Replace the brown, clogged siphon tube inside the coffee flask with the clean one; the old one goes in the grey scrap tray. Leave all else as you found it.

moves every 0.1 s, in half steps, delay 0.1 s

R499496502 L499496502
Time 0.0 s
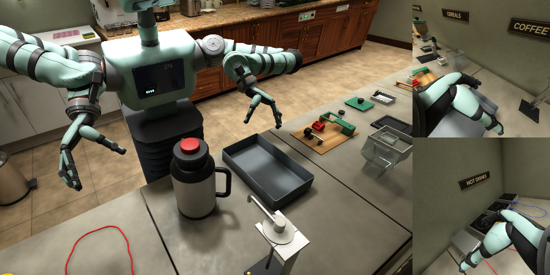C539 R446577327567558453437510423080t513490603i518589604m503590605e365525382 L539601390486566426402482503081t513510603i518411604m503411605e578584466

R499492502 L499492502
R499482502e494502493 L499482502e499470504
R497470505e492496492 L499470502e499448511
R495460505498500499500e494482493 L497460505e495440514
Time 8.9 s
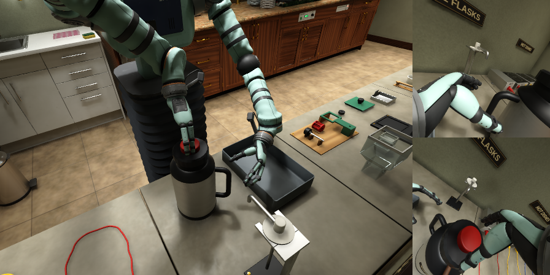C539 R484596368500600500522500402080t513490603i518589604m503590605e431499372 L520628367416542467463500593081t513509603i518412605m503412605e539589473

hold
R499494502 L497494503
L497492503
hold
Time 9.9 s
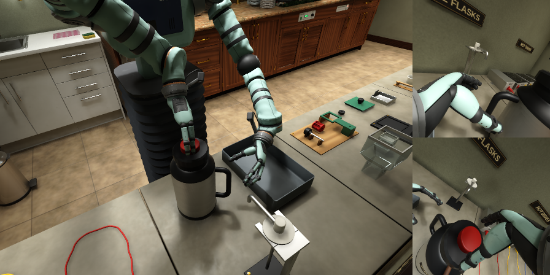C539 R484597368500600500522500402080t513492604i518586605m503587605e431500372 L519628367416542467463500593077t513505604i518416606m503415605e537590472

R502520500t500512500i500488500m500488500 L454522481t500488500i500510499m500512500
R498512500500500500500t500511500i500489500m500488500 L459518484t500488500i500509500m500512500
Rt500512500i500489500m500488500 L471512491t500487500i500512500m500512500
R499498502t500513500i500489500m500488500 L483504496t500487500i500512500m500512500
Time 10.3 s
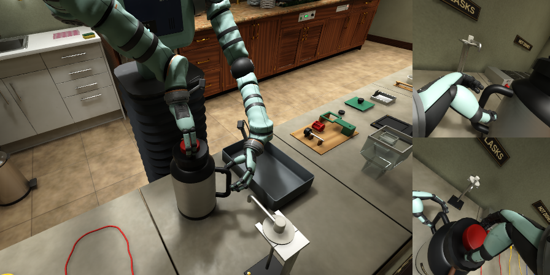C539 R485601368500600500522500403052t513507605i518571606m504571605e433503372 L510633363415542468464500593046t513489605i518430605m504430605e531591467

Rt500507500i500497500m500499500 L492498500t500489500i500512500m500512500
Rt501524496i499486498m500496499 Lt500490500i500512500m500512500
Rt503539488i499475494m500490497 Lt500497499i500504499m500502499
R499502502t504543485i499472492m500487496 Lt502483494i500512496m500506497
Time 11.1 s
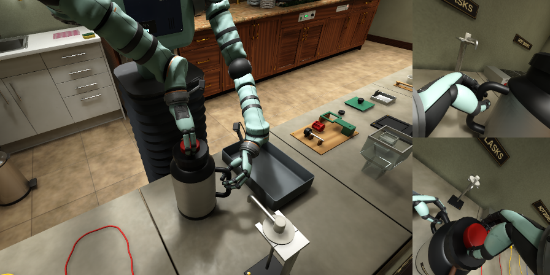C539 R485601368500600499522499403044t513511604i519569605m504567605e431505370 L508633363416543467464500593003t514467602i518452604m504449604e530591467

R498520499500470502500 Lt500495498i500503499m500502499
R498520499502444501500 L503498495t499511504i500494502m500497502
R498520500502418501500e441516478 L501500496
R499520502500400500500e435510482 Lt499510503
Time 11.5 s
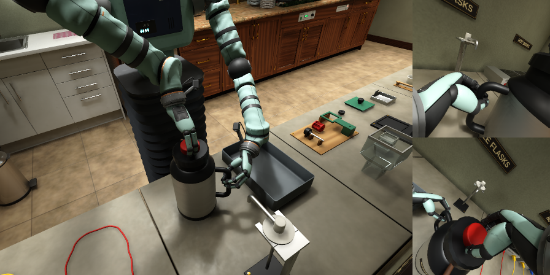C539 R484601367500600500549500413044t520511604i518569605m502566604e421506367 L508633363416543467464500593004t513467603i518452604m503450604e530590466

R501520506500392502500t497543484m502486497e445504487 L503498497
R501518510500390502500e470498495 L504498501t500501500
R499518513500392500500 L501496506
R497516513500392502500 L500496508
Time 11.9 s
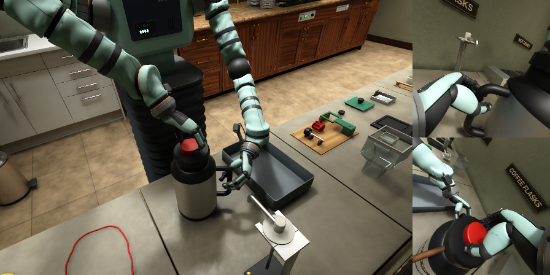C539 R485601366501600500596499472044t517512604i519570605m502568605e414502366 L509634362416543468464500593013t512474605i517448605m503449605e530590466

R497514511500392502500
R497514511500394502500e533526500
R494514510500394502500e539540498
R494514510500394502500e546546501
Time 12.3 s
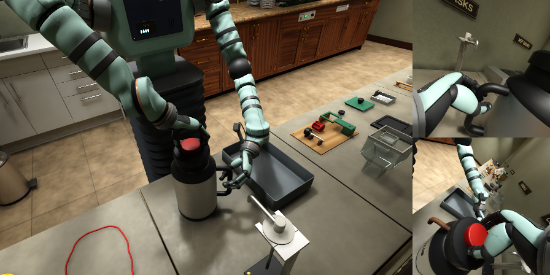C539 R486601367501600499587500549044t512512604i520569605m503568605e421504367 L509634363416543468464500593012t512473604i517448605m503449605e530591467

R496514509500394502500t505543483e554556503
R496514507500396502500e553560507 L499496502
R493514506500396502500
R491514506500396502500
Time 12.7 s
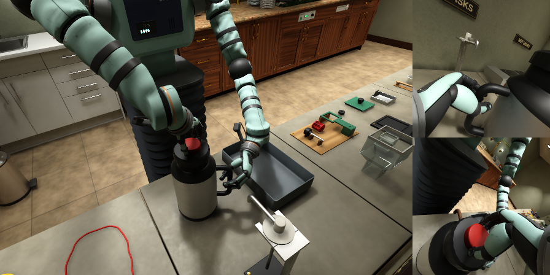C539 R486601367501600499536500593044t510511604i520568605m503568605e429511368 L509634363416543468464500593012t512473604i517448605m503449605e530591467

R494514508499394502500e572548533
R496514507499394502500
R493514506500396502500e561530538
R493514506500396502500e551518537
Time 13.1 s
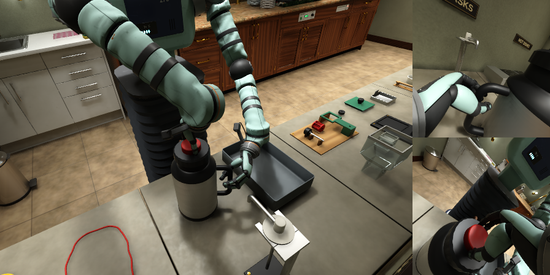C539 R486601367500600500460501591044t508509604i520566605m503566605e443518374 L509634363415542468464500593012t512473604i517448605m503449605e531592467

R493514506498394500500
R493514506500394500500e532492527
R491514506500394502500e522486521
R493514504500394502500e518476520
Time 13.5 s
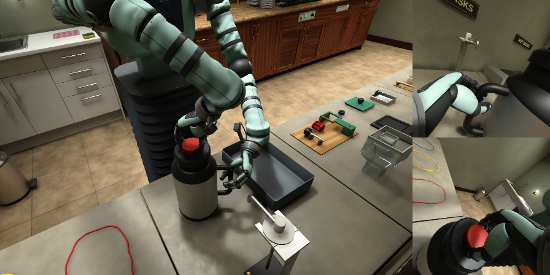C539 R486601367501600499404501527044t512508604i521565605m504565604e453514382 L509634363416542467464500593012t512473604i517448605m503449605e530591467

R493512504500396502500e510470516
R491512506500406502500
R491512506502424501500
R491512506502450501500
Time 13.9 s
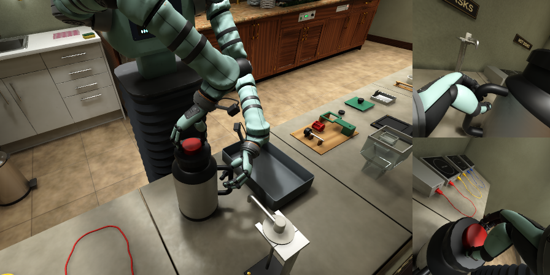C539 R486601367501600499407500463044t514508604i521566605m504564604e453508384 L509634363415542468464500593012t512473604i517448605m503449605e530591467

R493512506500476502500
hold
hold
Rt501537490i497479495m500491497 Lt500503500i500497500m500496500
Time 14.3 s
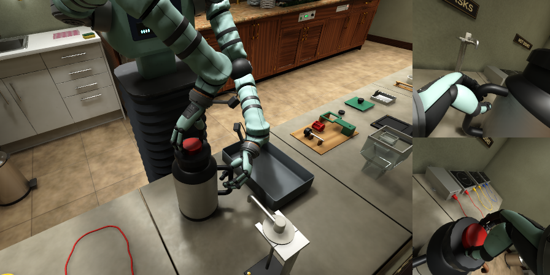C539 R486601367501600499418500443044t515508604i521566605m504564604e453504385 L509634363416543468464500593012t512473604i517448605m503449605e530591467

R491508506t500513499i499493499m500497499 Lt500508500i500491500m500491500
R491502506t500499500i500501500m500501500 Lt500514500i500486500m500486500
R493494506t500499500i500501500 L499496502t500517500i500483500m500483500
R495476505t499499500i500501500m500502500 L510488508t500519500i500482500m500482500
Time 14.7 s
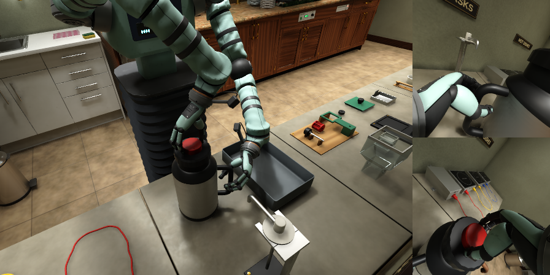C539 R485600367501600499418500443048t516506604i521568605m504565604e453504385 L509634363416543468464500593032t512483605i517438605m503438605e530591467

R495460503500504502500t499499500i500501500m500503500 L526480514t500517500i500484500m500484500
R497468503500520500500t499495499i500505500m500506500 L540476521
R499488502500542500500t498492500i499510501m500511501 L547472521
R500498500500570500500t498490500i498515500m500515501 L541476516
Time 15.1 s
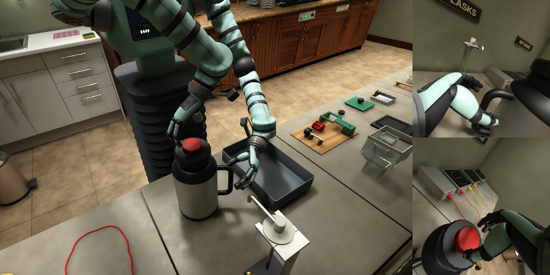C539 R485595368500600499410500457058t515502604i521573605m504572605e452502385 L517629366416543467464500593069t512502605i517420605m503420605e537590471

R500498500500592500500t498490500i497512500m500515500 L530482511
R498498500502602500500t499494500i498508499m500509500 L514490507
R496500501502602500500i499503500 L500494502
R494498500500602500500
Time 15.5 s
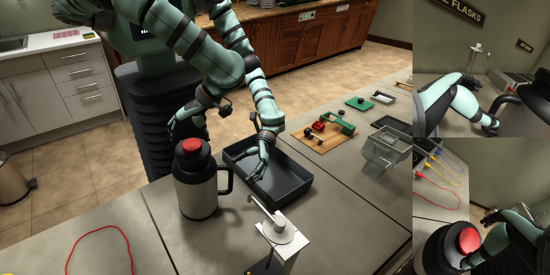C539 R486595368500600500402500520080t513492604i518585605m504585605e452509383 L522627368416543467464500593070t512502605i517420605m503420605e539589473

R494498501500602498500t500501500
R494498501500602498500
R496498501500602500500
R496498501500602500500
